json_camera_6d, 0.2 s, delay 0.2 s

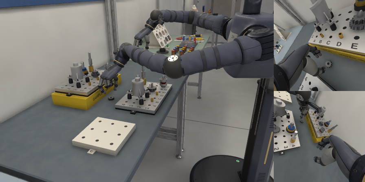R 33 -246 1340, 4 91 40, -93 19 -33, 31, tips 15 24 125, 24 70 125, 7 70 126, -10 40 66, -21 39 59. L -141 -7 1135, 5 91 40, 89 -22 41, 43, tips 15 -17 124, 24 -75 125, 6 -76 125, -10 -40 66, -22 -39 59. Base. Camera 504, -4 -92 -40
{"right": {"position": [0.033, -0.246, 1.340], "rotation": [0.373, 0.361, -0.855, -0.927, 0.188, -0.325], "gripper": 0.031, "thumb": [0.015, 0.024, 0.125], "index": [0.024, 0.070, 0.125], "middle": [0.007, 0.070, 0.126], "ring": [-0.010, 0.040, 0.066], "little": [-0.021, 0.039, 0.059]}, "left": {"position": [-0.141, -0.007, 1.135], "rotation": [-0.462, -0.338, 0.820, 0.886, -0.223, 0.407], "gripper": 0.043, "thumb": [0.015, -0.017, 0.124], "index": [0.024, -0.075, 0.125], "middle": [0.006, -0.076, 0.125], "ring": [-0.010, -0.040, 0.066], "little": [-0.022, -0.039, 0.059]}, "base": [0.000, 0.000, 0.000]}

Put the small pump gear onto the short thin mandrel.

{"right": {"position": [0.033, -0.246, 1.340], "rotation": [0.373, 0.360, -0.855, -0.927, 0.187, -0.326], "gripper": 0.031, "thumb": [0.015, 0.024, 0.125], "index": [0.024, 0.070, 0.125], "middle": [0.007, 0.070, 0.126], "ring": [-0.010, 0.040, 0.066], "little": [-0.021, 0.039, 0.059]}, "left": {"position": [-0.139, 0.011, 1.157], "rotation": [-0.581, -0.304, 0.755, 0.813, -0.269, 0.517], "gripper": 0.043, "thumb": [0.015, -0.017, 0.124], "index": [0.024, -0.075, 0.125], "middle": [0.006, -0.076, 0.125], "ring": [-0.010, -0.040, 0.065], "little": [-0.022, -0.039, 0.060]}, "base": [0.000, 0.000, 0.000]}
